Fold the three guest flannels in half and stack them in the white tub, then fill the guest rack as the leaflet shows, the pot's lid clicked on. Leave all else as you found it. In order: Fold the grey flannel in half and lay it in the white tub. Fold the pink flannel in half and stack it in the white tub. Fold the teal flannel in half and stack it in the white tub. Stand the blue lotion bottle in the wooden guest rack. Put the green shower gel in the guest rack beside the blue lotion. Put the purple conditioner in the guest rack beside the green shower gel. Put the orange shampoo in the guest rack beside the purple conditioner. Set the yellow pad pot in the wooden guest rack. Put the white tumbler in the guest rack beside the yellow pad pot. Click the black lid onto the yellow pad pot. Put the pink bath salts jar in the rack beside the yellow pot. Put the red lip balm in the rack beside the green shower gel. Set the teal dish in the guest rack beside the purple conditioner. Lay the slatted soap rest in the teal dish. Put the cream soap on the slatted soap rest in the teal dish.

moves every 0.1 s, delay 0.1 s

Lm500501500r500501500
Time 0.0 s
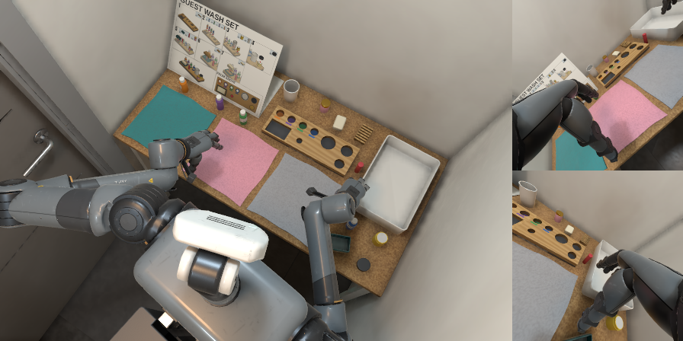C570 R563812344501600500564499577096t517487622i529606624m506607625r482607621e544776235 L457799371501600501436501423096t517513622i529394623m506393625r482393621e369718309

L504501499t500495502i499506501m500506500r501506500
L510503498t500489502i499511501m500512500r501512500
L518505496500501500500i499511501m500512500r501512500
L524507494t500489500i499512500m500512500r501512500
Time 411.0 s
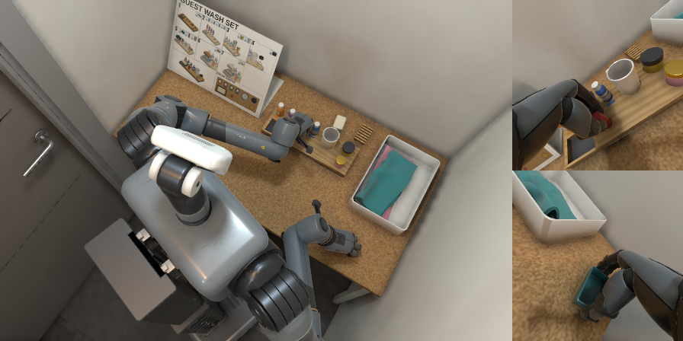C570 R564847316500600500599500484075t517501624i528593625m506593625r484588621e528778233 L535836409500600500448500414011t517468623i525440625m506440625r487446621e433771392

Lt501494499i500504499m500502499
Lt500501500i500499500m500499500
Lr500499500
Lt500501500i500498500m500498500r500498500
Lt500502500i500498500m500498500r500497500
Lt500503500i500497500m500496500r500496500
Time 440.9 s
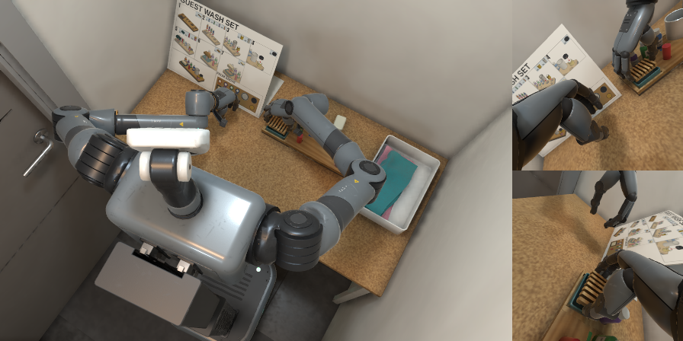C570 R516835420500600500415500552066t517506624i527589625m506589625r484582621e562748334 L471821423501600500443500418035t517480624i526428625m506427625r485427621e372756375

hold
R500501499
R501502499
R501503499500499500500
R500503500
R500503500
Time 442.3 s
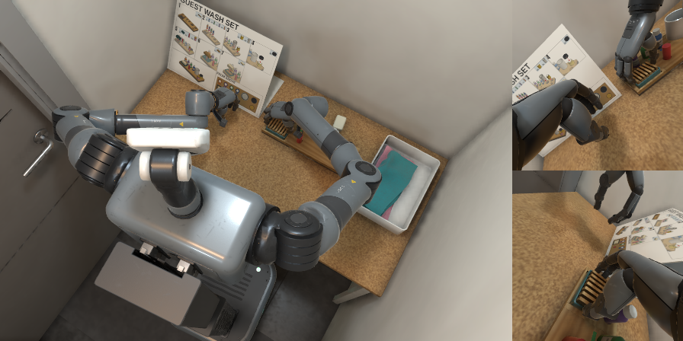C570 R516839420500600500414500551066t517506624i527588625m506588625r484582621e560751334 L471821423501600500443500418035t517480624i526428625m506427625r485427621e372756375

R500500500
hold
hold
hold
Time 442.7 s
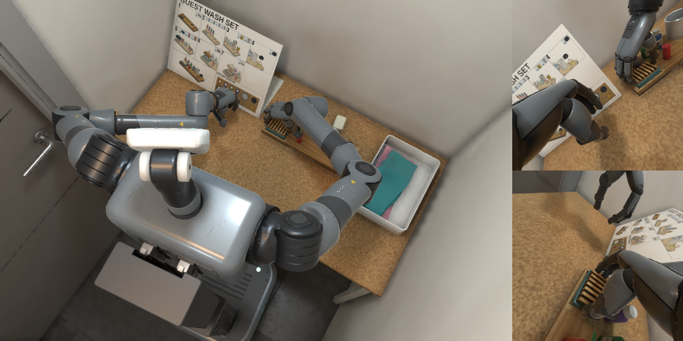C570 R516839420500600500414500551066t517506624i527588625m506588625r484582621e560751334 L471821423501600500443500418035t517480624i526428625m506427625r485427621e372756375

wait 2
Rt500509500i500495500m500497500
Rt500503500i500498500m500499500
R500500499t500499500i500501500m500501500r500501500
Rt500499500i500501500m500501500r500502500
Rt500498500i500502500m500502500r500503500
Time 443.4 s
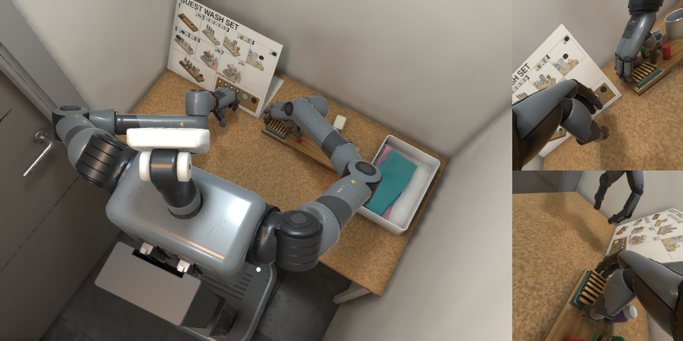C570 R516839420500600500414500551068t517505623i527589625m506590625r484583621e560751334 L471821423501600500443500418035t517480624i526428625m506427625r485427621e372756375

R500500500t500498500i500503500m500503500r500503500
Rt500494500i501505500m500506500r499507500
Ri500504500r499509500
Ri500502500m500502500r499508500
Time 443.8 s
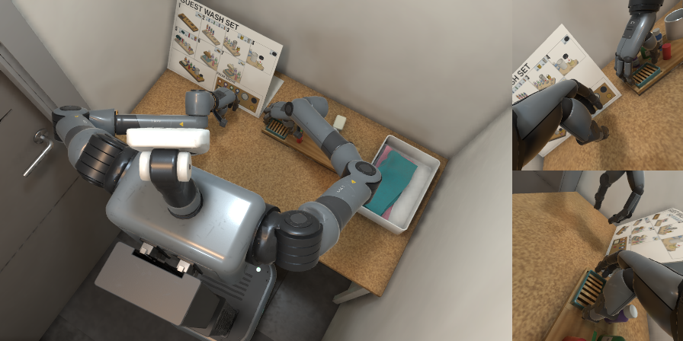C570 R516839420500600500414500551078t517500624i528594625m506595625r484590621e560751334 L471821423501600500443500418035t517480624i526428625m506427625r485427621e372756375

Rt500499500
hold
hold
R500494500t500505500i500495500m500495500r500495500
R500487499
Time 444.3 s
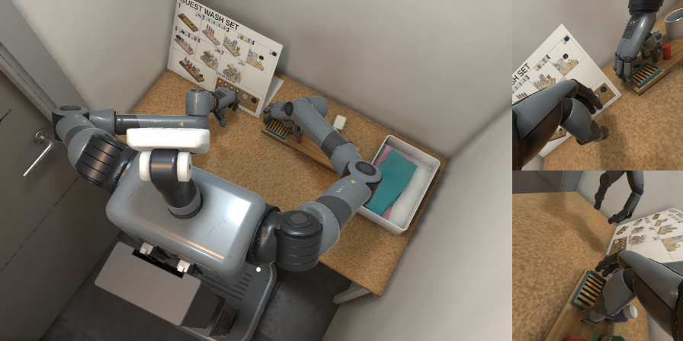C570 R516839420500600500414500551079t517499624i528594625m506595625r483595621e561750334 L471821423501600500443500418035t517480624i526428625m506427625r485427621e372756375

R500479499t500502500i500499500m500500499
R500474499t500505501i500497501m500499500
R501470500500501500500t500501500i500499500
R503470500500503500500t500504500i500496500m500497500
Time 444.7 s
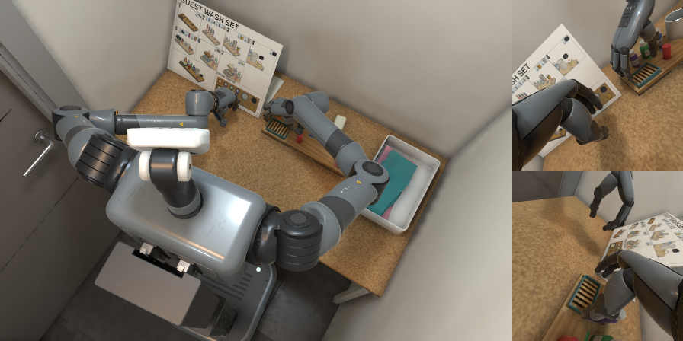C570 R516831419500600500414500551072t517503624i528591625m506592624r484590621e564747333 L471821423501600500443500418035t517480624i526428625m506427625r485427621e372756375

R508477500500506500500t500507500i500496500m500497500
R513485500500509501500t500499500i500501500m500499500e512489494
R519492501500512501500i500502500
R522496502500515500500
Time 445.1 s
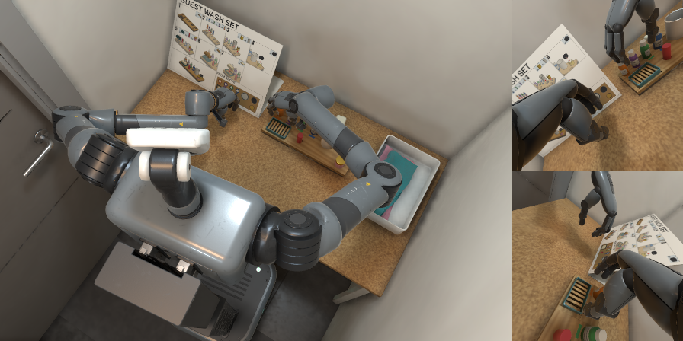C570 R519821419500600500419500558063t517508624i527587625m506589624r484590621e570741330 L471821423501600500443500418035t517480624i526428625m506427625r485427621e372756375

R523498501499516500500
R523498502500516500500
R523499502500516500500
R524499502500516500500
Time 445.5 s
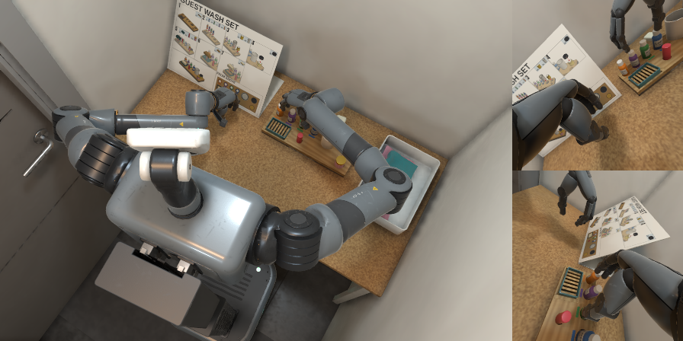C570 R530820420500600500437500578068t517504624i527589625m506589625r484590621e575740324 L471821423501600500443500418035t517480624i526428625m506427625r485427621e372756375

R524499502500516500500
R524499502500516499500
R523499502500516499500
R523499503500516500500
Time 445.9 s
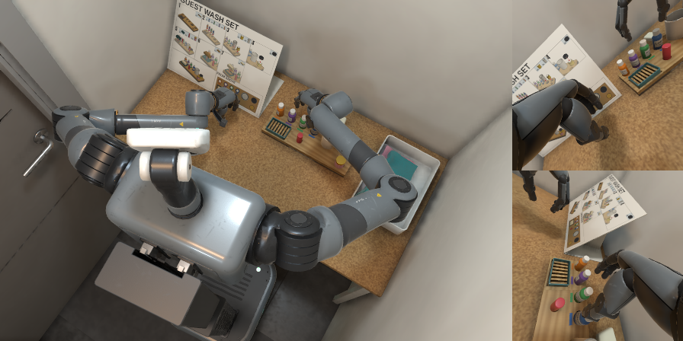C570 R541819421500600499457500591068t517504624i527589625m506589625r484590621e577741319 L471821423501600500443500418035t517480624i526428625m506427625r485427621e372756375

R523500504500516500500
R522501505501515499500
R522502505500515499500
R522502506500516500500
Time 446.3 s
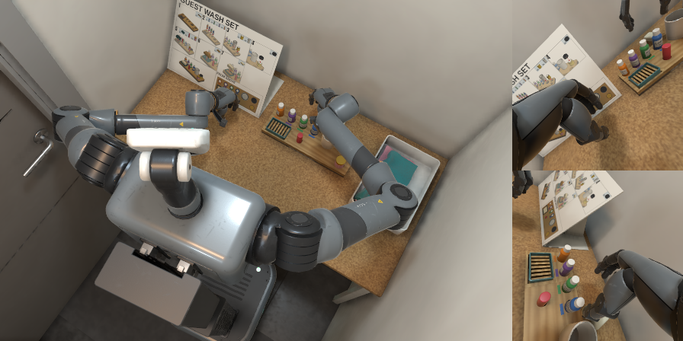C570 R549819423500600500477500597068t517504624i527589625m506589625r484590621e577743317 L471821423501600500443500418035t517480624i526428625m506427625r485427621e372756375

R522502507500516500500
R522502506500516499500
R521501506500516499500
R521502506501516500500
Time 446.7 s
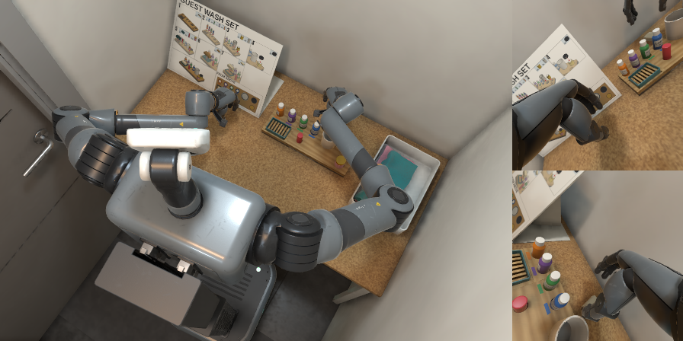C570 R560820426500600499504501600068t517504624i527589625m506589625r484590621e575748316 L471821423501600500443500418035t517480624i526428625m506427625r485427621e372756375

R521502507501516500500
R521503506500516499500e495503506
R518507505500514499500e494504507
R514512504500511499500
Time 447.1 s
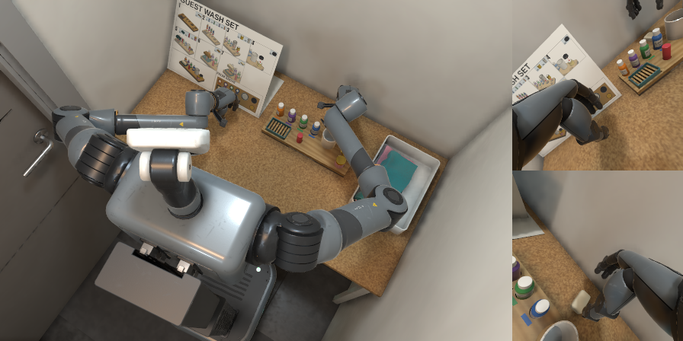C570 R568821428500600500526500597068t517504624i527589625m506589625r484590621e573749318 L471821423501600500443500418035t517480624i526428625m506427625r485427621e372756375

R509521501500507500500
R504527500500504500500
R501529499
R500525498
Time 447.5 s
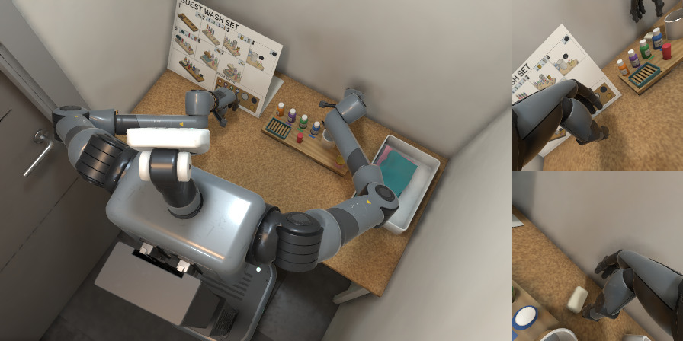C570 R573829429500600499537501593069t517504624i527589625m506589625r484590621e568754320 L471821423501600500443500418035t517480624i526428625m506427625r485427621e372756375

R500519498
R499512499501501500500
R499506499
hold
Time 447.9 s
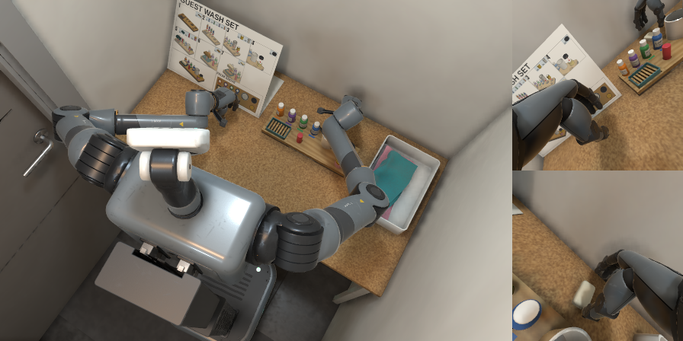C570 R572838429500600500538500593069t517504624i527589625m506589625r484590621e564758322 L471821423501600500443500418035t517480624i526428625m506427625r485427621e372756375

hold
hold
R501501500
R501503500
R500505500
